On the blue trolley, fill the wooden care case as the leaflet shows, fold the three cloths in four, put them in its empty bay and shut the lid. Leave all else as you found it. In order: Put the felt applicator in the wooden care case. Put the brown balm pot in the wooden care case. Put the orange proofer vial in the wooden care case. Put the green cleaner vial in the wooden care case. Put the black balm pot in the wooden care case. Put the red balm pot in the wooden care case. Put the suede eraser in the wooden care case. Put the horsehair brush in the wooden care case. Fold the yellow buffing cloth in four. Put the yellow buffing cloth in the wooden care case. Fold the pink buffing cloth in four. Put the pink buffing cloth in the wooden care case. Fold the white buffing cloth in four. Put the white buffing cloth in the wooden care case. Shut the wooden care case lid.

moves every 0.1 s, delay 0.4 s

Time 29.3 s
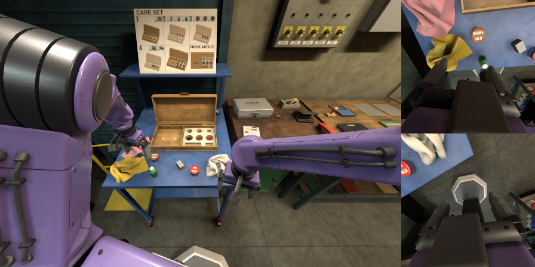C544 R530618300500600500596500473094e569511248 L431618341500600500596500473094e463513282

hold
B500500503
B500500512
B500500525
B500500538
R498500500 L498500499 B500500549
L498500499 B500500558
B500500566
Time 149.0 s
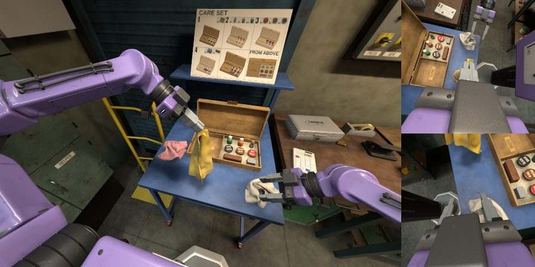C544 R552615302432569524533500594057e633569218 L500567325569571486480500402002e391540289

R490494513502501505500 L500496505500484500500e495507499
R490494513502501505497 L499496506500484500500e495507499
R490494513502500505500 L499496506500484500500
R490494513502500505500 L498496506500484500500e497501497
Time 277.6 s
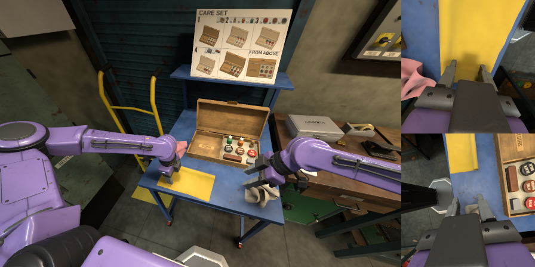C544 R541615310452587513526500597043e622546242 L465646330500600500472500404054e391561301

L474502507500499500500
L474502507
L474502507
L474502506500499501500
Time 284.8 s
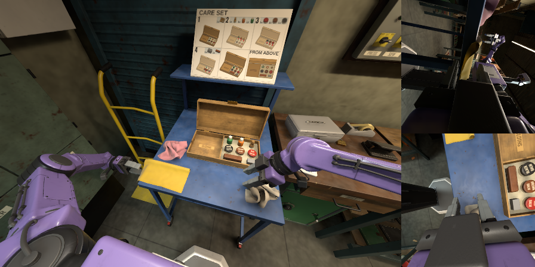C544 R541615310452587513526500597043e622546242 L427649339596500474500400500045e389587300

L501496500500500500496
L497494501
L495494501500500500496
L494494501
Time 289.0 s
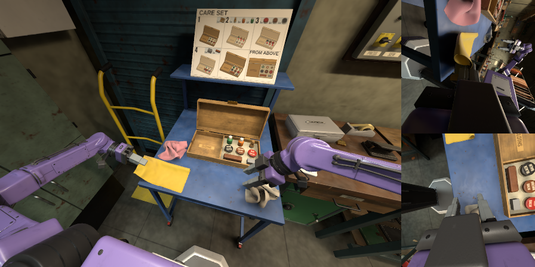C544 R541615310452587513526500597043e622546242 L438629337587544477543410489006e372584270

L513476497504500515500
L513476497504500515500
L514476497504500515500
L514477497504500515500
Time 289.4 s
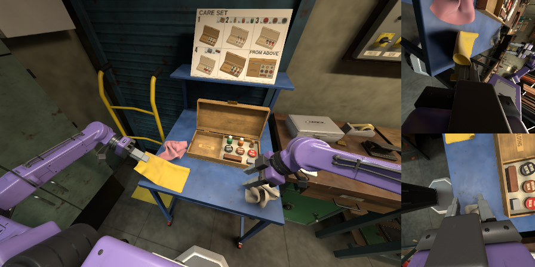C544 R541615310452587513526500597043e622546242 L442621336577560480558420484006e372585268

L515478497504500515500
L516478497504500514500
L517478498504500514500
L518479498503500513500
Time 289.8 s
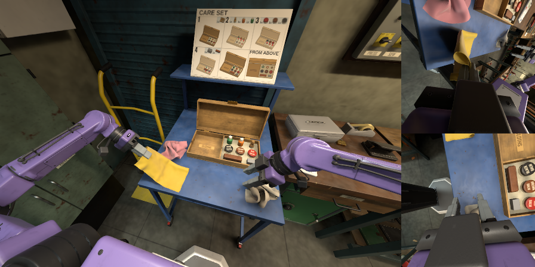C544 R541615310452587513526500597043e622546242 L447613335565574483571433481006e372581271

L518480498503500514500
L519480498503500513500
L519479498504500513500
L519479497504500513500
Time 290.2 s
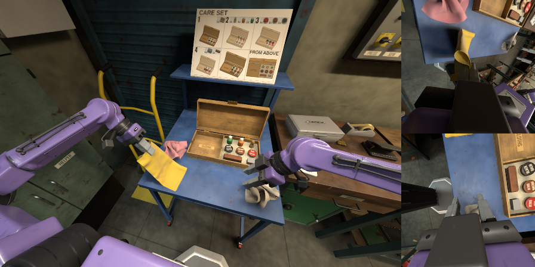C544 R541615310452587513526500597043e622546242 L452606334551585487582447478006e374575277

L518479497504500513500
L518479498504500514500
L518479499503500513500
L518480500503500512500
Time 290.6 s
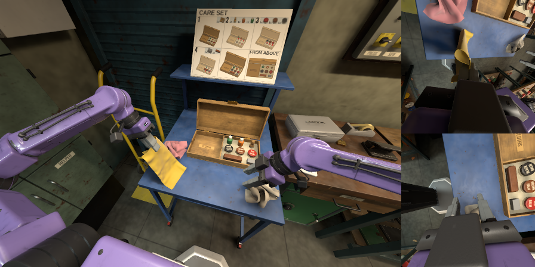C544 R541615310452587513526500597043e622546242 L458599333537592490589461476005e378565284

L517482501503500511500
L516484503503500510500e523473514
L515487505503501508500e523477513
L515489507502500507500e522480512
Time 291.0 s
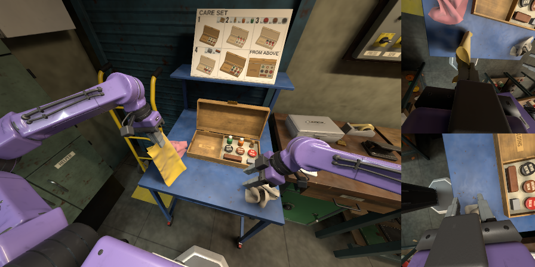C544 R541615310452587513526500597043e622546242 L464592332522597494594477475005e385553290

L515490508502500506500e522482511
L514491509502500506500
L514491509502500505500
L513491508501500505500
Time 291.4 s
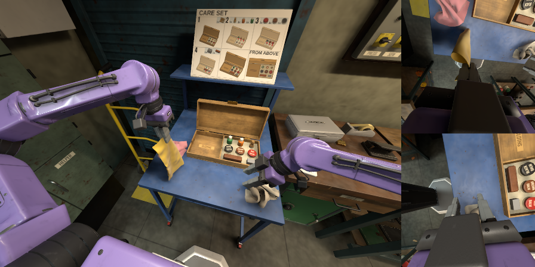C544 R541615310452587513526500597043e622546242 L470587334511599497596489474005e393544295

L512492507501500504500
L509494506501500504500
hold
hold
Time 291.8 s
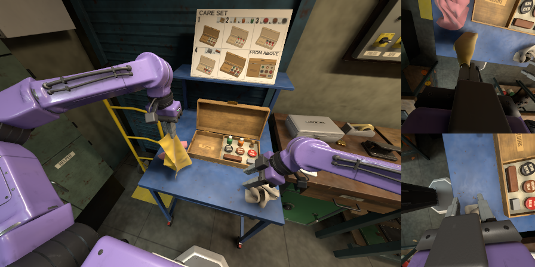C544 R541615310452587513526500597043e622546242 L475584337504600499596496474005e400539298

hold
hold
hold
hold
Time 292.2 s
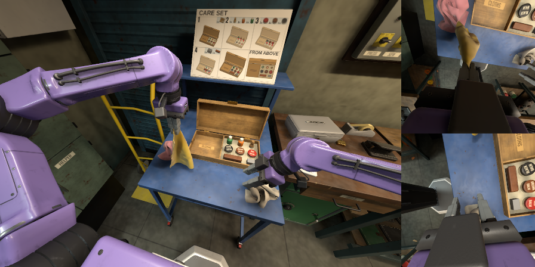C544 R541615310452587513526500597043e622546242 L477582338500600500597500474005e404536299

hold
hold
hold
hold
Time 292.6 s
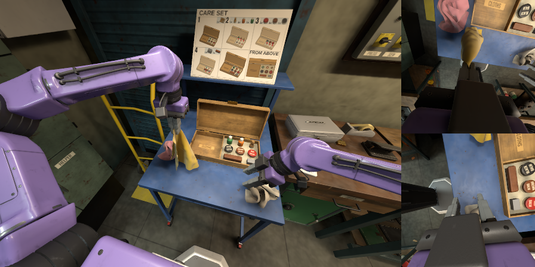C544 R541615310452587513526500597043e622546242 L477582338500600500597500474005e404536299

hold
hold
hold
hold
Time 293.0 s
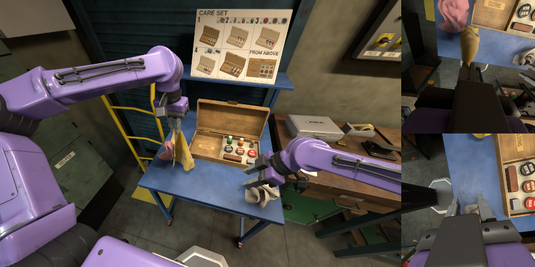C544 R541615310452587513526500597043e622546242 L477582338500600500597500474005e404536299

hold
hold
hold
hold
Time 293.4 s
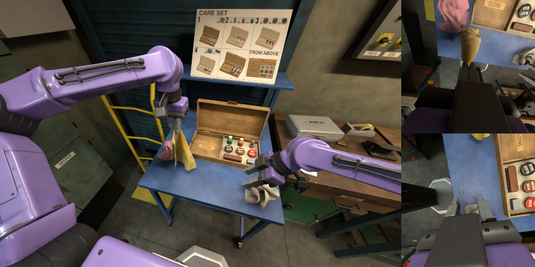C544 R541615310452587513526500597043e622546242 L477582338500600500597500474005e404536299

hold
hold
hold
hold
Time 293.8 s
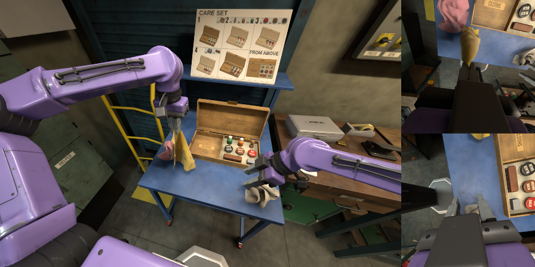C544 R541615310452587513526500597043e622546242 L477582338500600500597500474005e404536299

hold
hold
hold
hold
hold
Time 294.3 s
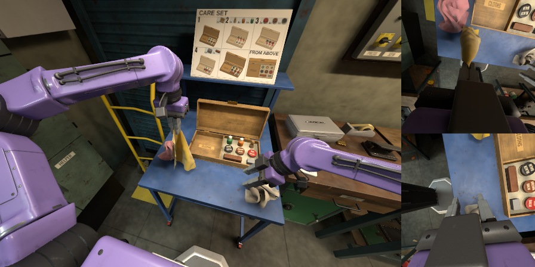C544 R541615310452587513526500597043e622546242 L477582338500600500597500474005e404536299

L501500497500503500500
L502499494500507500500
L504499490500512500500
L505499487500515500500
L506499485500518500500
L507499484500519500500
L507499484500519500500e500504503
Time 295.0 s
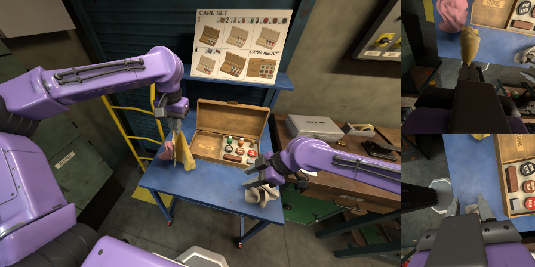C544 R541615310452587513526500597043e622546242 L478582337500600500595500468005e404536299

L507499484500519500500
L506499484499519500500
L506499484499519500500
L506499484500519500500
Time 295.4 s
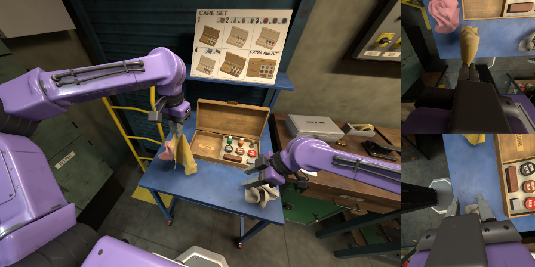C544 R541615310452587513526500597043e622546242 L480582332500600500586500449005e404537299

L506499484500519500500
L506499484500519500500
L506499483499519500500
L506499483499519500500e502504504
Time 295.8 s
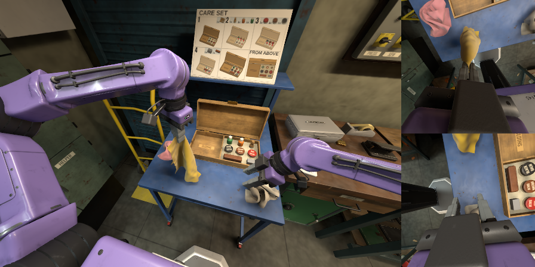C544 R541615310452587513526500597043e622546242 L482581326500600500572500431005e404537300

L506499484499518500500
L505500484498518499500
L505500483496518499500
L504500483495518499500
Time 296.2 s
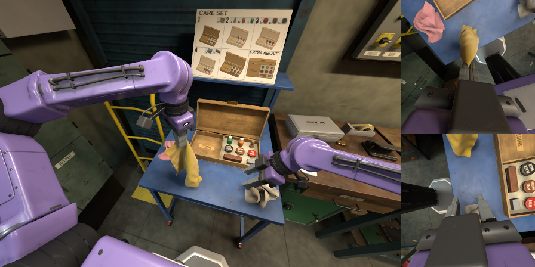C544 R541615310452587513526500597043e622546242 L484581321500600500555500417005e404538300

L503500483494518500500
L503501483494518500500
L503501483494518499500
L503501483494518499500
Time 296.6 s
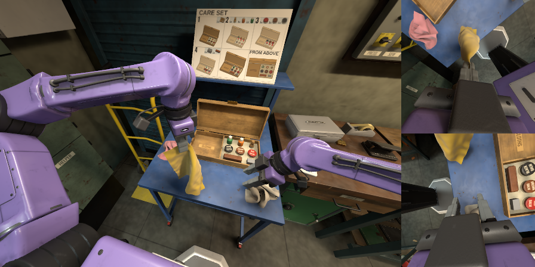C544 R541615310452587513526500597043e622546242 L486581315500600496536496407002e404539301

L502501482494518499500e503505506
L502501483494518499500e504505507
L502501483493518499500e505505507
L502501483493518499500e506504506
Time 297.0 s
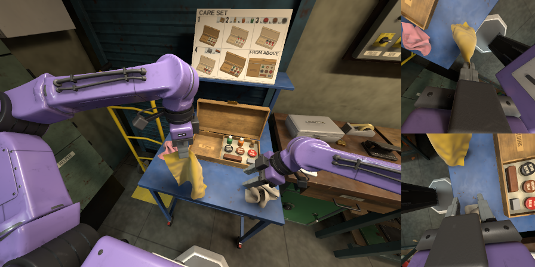C544 R541615310452587513526500597043e622546242 L487581310499599490516490402002e405539302

L502501483493518500500
L502503484494516500500
L501507485494514500500
L501512487494510500500
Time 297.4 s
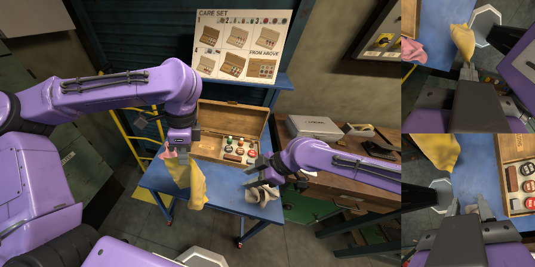C544 R541615310452587513526500597043e622546242 L488582304498598482495482402002e407541304

L500517489495507500500
L499522492495504500500
L498525493495502501500
L498527494495501501500e499517508
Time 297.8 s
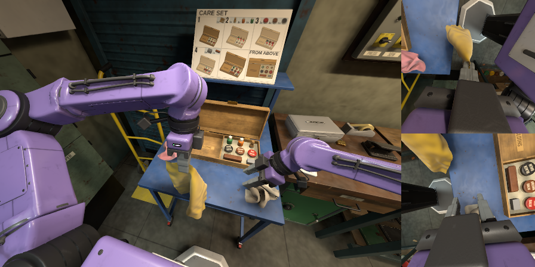C544 R541615310452587513526500597043e622546242 L488584299494597476478476405002e409542306

L498528495496500501500
L499530495496500501500
L499529496497500501500
L500521497
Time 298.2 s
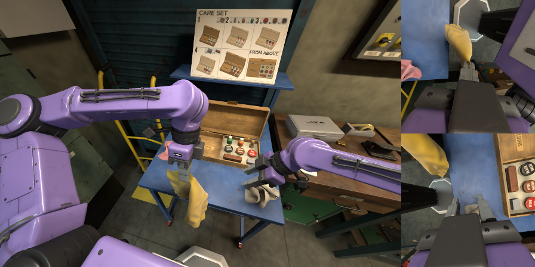C544 R541615310452587513526500597043e622546242 L488592296492595471475470408002e409546308

L500511499499500500500
hold
hold
hold
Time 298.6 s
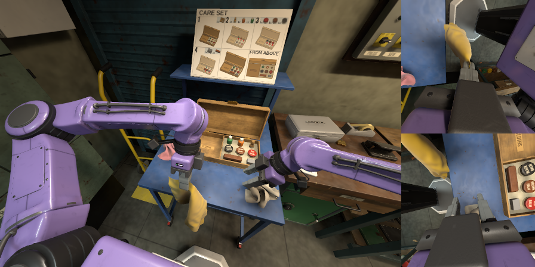C544 R541615310452587513526500597043e622546242 L488601295491594467476466409002e409551311

hold
L500510500499500500500
L500522500498500500500
L500531500498500501500e501520508
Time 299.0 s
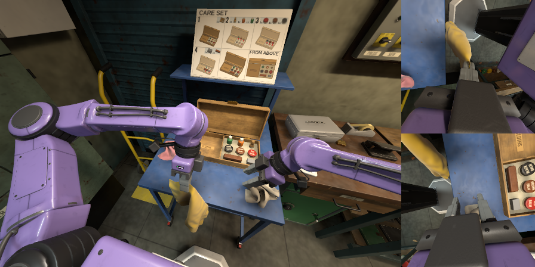C544 R541615310452587513526500597043e622546242 L488602295491594467476466409002e409552311

L500534501498500501500e502521508
L500534501498500501500
L500534501498500500500
L500534501498500500500
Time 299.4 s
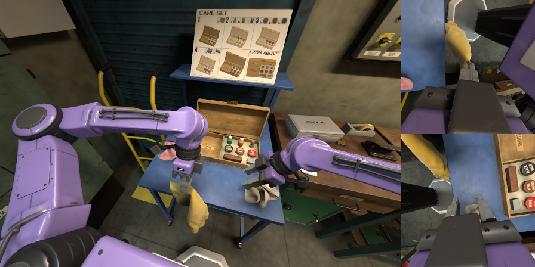C544 R541615310452587513526500597043e622546242 L488607295491593465476464410002e409555312

L500534501498500500500
L501533502498500500500
L501531504498500500500e505521505
L502528507498500501500
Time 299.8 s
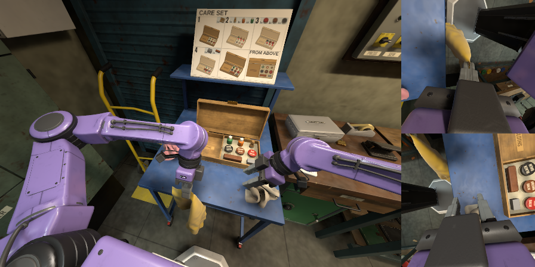C544 R541615310452587513526500597043e622546242 L488619295490592463476462411002e409561314

L502524510497500501500
L504519514496500501500
L505514518495500501500
L506511520495500501500
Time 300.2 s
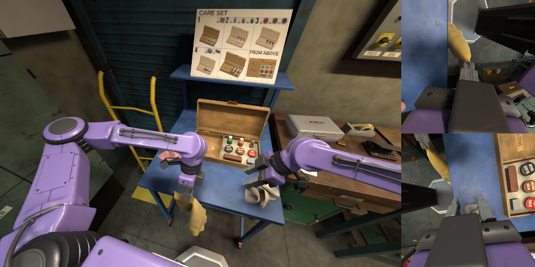C544 R541615310452587513526500597043e622546242 L488630296489591460476459412002e411568316

L506510522496500501500
L506508522496500501500
L506506522
L506504523498500501500e510506504
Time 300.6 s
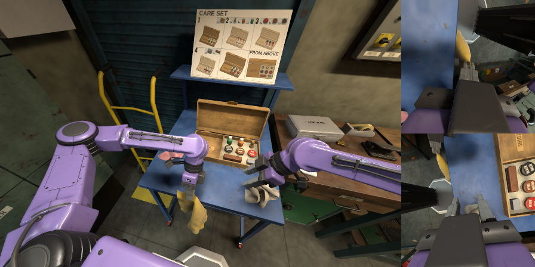C544 R541615310452587513526500597043e622546242 L489636302488589456477454414002e414571318

L506501524
L506500525
L507499525
L507498525
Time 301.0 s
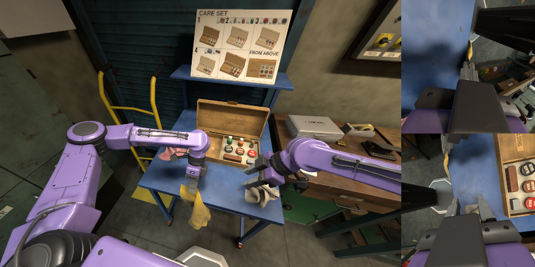C544 R541615310452587513526500597043e622546242 L491638309487587452477450416002e418572319

L507498525
L506498525
L506498525
L507498525e514502503
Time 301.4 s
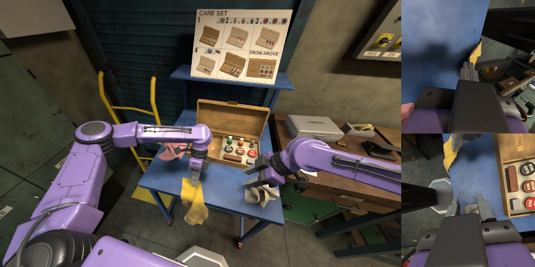C544 R541615310452587513526500597043e622546242 L494638318487587452478450416002e423573321

L507497525
L507496525
L506495524501500499500
L506493524502500499500
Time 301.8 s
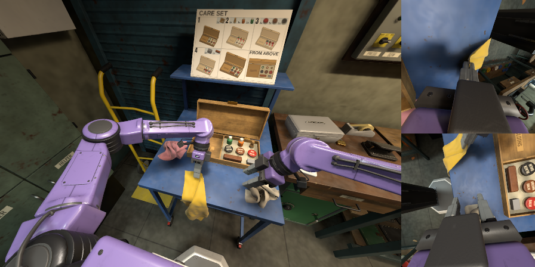C544 R541615310452587513526500597043e622546242 L496637326487587452478450416002e427572322

L506491523
L506489523503500499500
L506488522503500499500
L506487522503500499500e513496501
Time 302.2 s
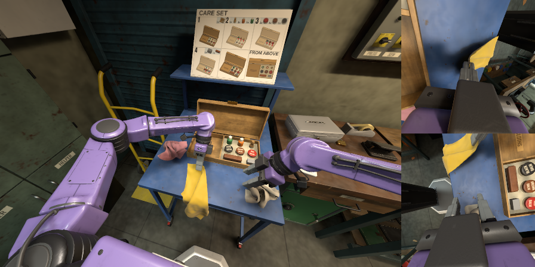C544 R541615310452587513526500597043e622546242 L498636335487587452477451416002e432572323

L506487521503500499500e513497501
L505488518503500500500e511497500
L504491514e508497499
L502494509502500500500
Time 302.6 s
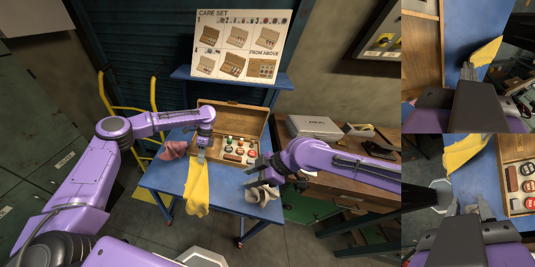C544 R541615310452587513526500597043e622546242 L500632342488588455477453415002e437570323

L501497504
hold
L500500500
hold
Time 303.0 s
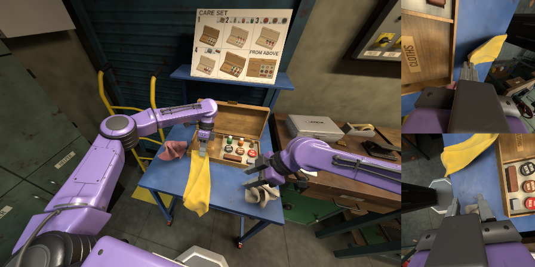C544 R541615310452587513526500597043e622546242 L502628348488590457477456413002e440569323

hold
hold
hold
hold
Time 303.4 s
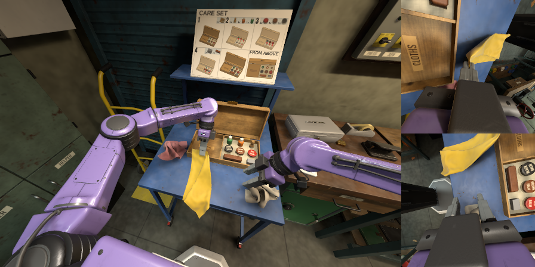C544 R541615310452587513526500597043e622546242 L502628348488590458477457413002e440569323

hold
R500499500500500501500 L500497499
R501498501500501502500 L500494498501500499500
R502496502501501504500 L500488497503500499500
R503495502502502506500 L499482495504500499500
R504493503502502507500 L499476493506500499500
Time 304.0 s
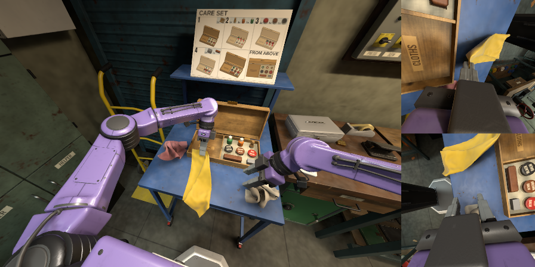C544 R541615310452587513526500597043e622546242 L502628348488590458477456413002e440569323

R505492503503502508497 L499472492507500498500
R505491504503502509500 L500470492507500498500e484484495
R505491504503502510500 L499469492507500498500e485485495
R505491504503503510500 L499469492507500498500
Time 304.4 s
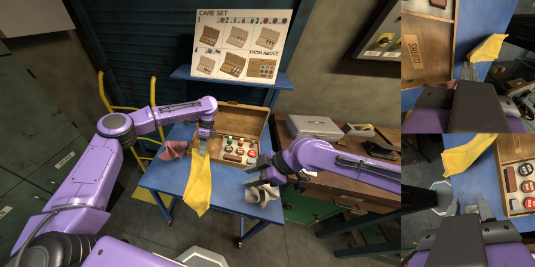C544 R542614310448584515527500596043e624549239 L502624347489592461476460412002e437565322

R506491504503503510500 L499469492507500498500
R505491504503502509500 L500469492507500498500
R505491504503502509496 L500469492507500498500
R505491504503502509500 L500469492507500498500
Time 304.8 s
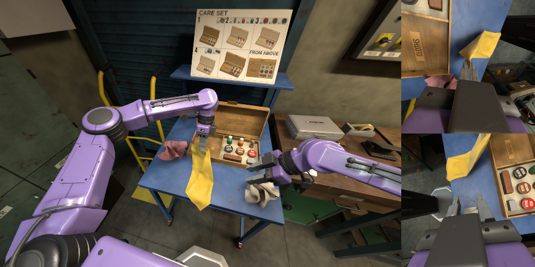C544 R543611312440578519530500596040e627553235 L501614344492595469476468408002e432559321

R505491504503503509500 L500469493507500498500e491485493
R505491504503503509500 L501469494506499497500e493487494
R504491504503502508500 L502469494505499496500e493488494
R503492504503502508500 L503469495504498495500e493487493
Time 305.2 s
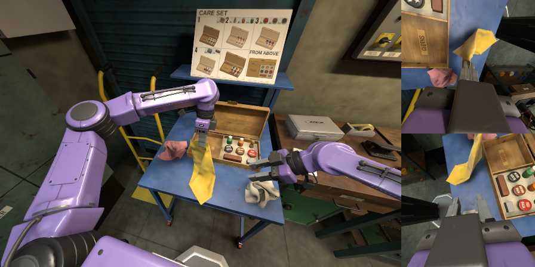C544 R545608313432570524532499595036e629557231 L501604342494597478475477406002e428553319

R503492505503502507500 L504470496503498495500e496488494
R502492505503502507500 L505469497503498495500e497488494
R502492504503502507500 L505469497503497495500e497488494
R502492504503502507500 L504469497504497495500e497488493
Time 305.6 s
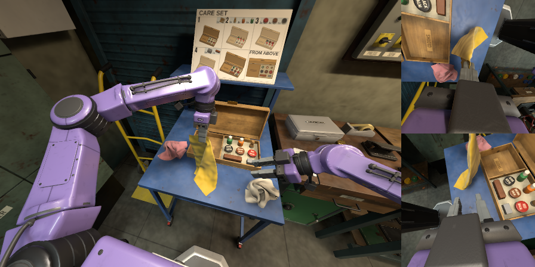C544 R547605314427562528535500594036e631561228 L502593339498599484475484404002e425549316

R503492504503502507500 L504469496503497495500e497488493
R502491504503502507500 L504469496503498495500e498489493
R503491505503502507500 L505469497503498495500
R502492504503502507500 L505470497503498495500
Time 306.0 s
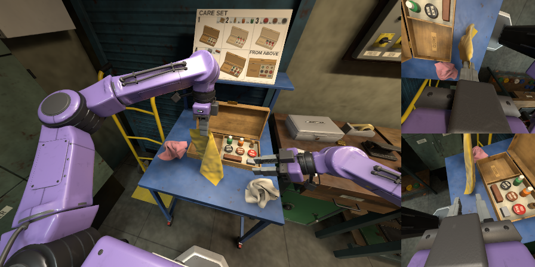C544 R548602316422555532537499593036e631563226 L503583338504599488477489403002e424545314

R503492504503503508500 L505470497504497495500
R502492504503502507500 L504472497503498495500
R502493503502502506500 L503475497503498496500
R501495503502501504500 L502481497502499497500
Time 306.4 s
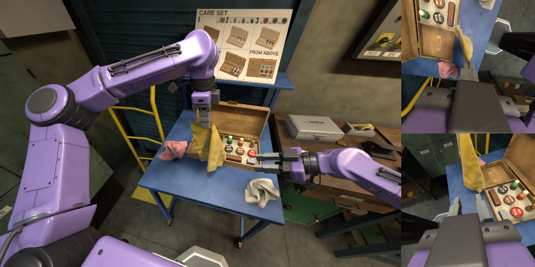C544 R548599317419547535540499592036e632565224 L505572337510599492479494402002e424540312

R501497502501501503500 L502487499502499498500
hold
hold
hold
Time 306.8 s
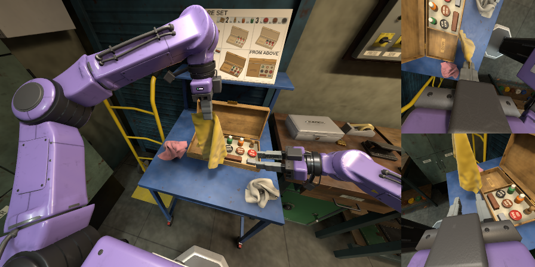C544 R549597319417540539542500591036e632567223 L506563336516599496482499402002e424537310

hold
hold
hold
hold
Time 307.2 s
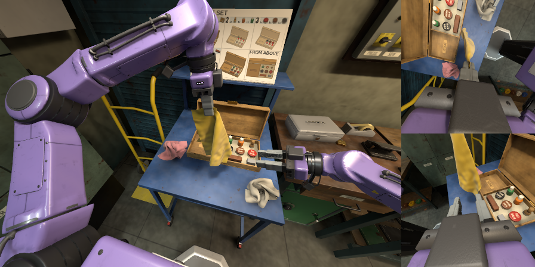C544 R549596319416538539542500591036e632568222 L507561336517599497482500402002e424536309

hold
hold
hold
hold
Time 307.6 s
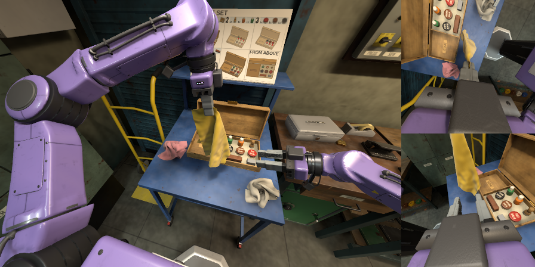C544 R549596319416538539542500591036e632568222 L507561336517599497482500402002e424536309

hold
hold
hold
hold
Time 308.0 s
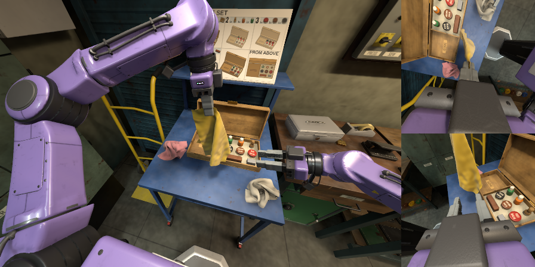C544 R549596319416538539542500591036e632568222 L507561336517599497482500402002e424536309

hold
hold
hold
hold
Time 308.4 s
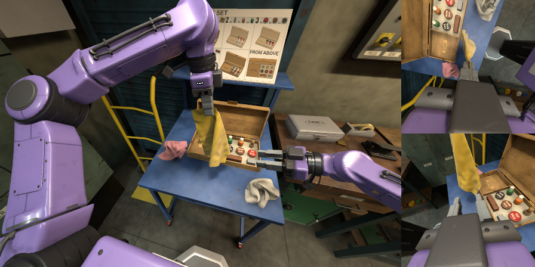C544 R549596319416538539542500591036e632568222 L507561336517599497482500402002e424536309

hold
hold
hold
hold
